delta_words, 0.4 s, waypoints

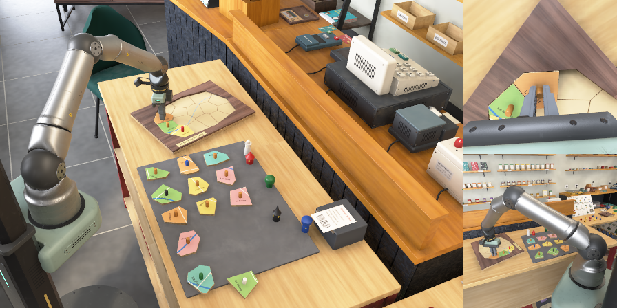R -262 1100 1527, 0 100 0, 7 0 100, 10. Base. Camera 1134, 1 65 76, 100 -1 0

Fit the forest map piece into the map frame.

R tipaway 0 open 20 B500500500
